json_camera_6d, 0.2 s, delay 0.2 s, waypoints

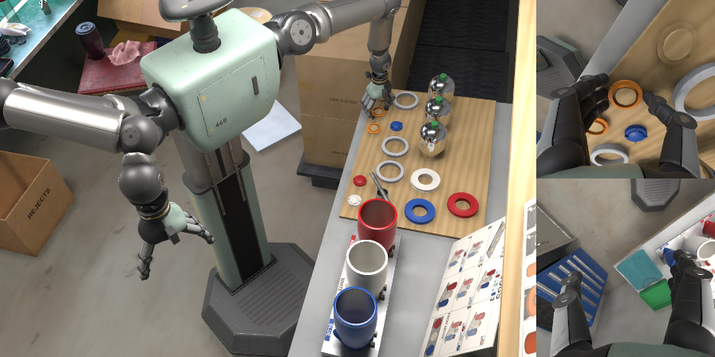R -193 152 1126, 11 63 77, 78 -54 33, 126, tips 0 -75 145, 23 74 147, 0 74 147, -23 74 147. L 426 -267 2104, 12 64 76, 94 -31 11, 50, tips 0 35 145, 23 -32 147, 0 -33 147, -23 -32 147. Base. Camera 2300, -12 -63 -76
{"right": {"position": [-0.193, 0.152, 1.126], "rotation": [-0.620, -0.559, 0.551, 0.777, -0.538, 0.327], "gripper": 0.126, "thumb": [0.000, -0.075, 0.145], "index": [0.023, 0.074, 0.147], "middle": [0.000, 0.074, 0.147], "ring": [-0.023, 0.074, 0.147]}, "left": {"position": [0.426, -0.267, 2.104], "rotation": [-0.310, -0.704, 0.639, 0.943, -0.311, 0.114], "gripper": 0.050, "thumb": [0.000, 0.035, 0.145], "index": [0.023, -0.032, 0.147], "middle": [0.000, -0.033, 0.147], "ring": [-0.023, -0.032, 0.147]}, "base": [0.000, 0.000, 0.000]}

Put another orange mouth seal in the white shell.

{"right": {"position": [-0.194, 0.152, 1.126], "rotation": [-0.618, -0.553, 0.558, 0.776, -0.541, 0.323], "gripper": 0.126, "thumb": [0.000, -0.075, 0.145], "index": [0.023, 0.074, 0.147], "middle": [0.000, 0.074, 0.147], "ring": [-0.023, 0.074, 0.147]}, "left": {"position": [0.423, -0.276, 2.081], "rotation": [-0.310, -0.706, 0.637, 0.942, -0.316, 0.109], "gripper": 0.045, "thumb": [0.000, 0.034, 0.145], "index": [0.023, -0.032, 0.147], "middle": [0.000, -0.030, 0.147], "ring": [-0.023, -0.031, 0.147]}, "base": [0.000, -0.001, 0.000]}
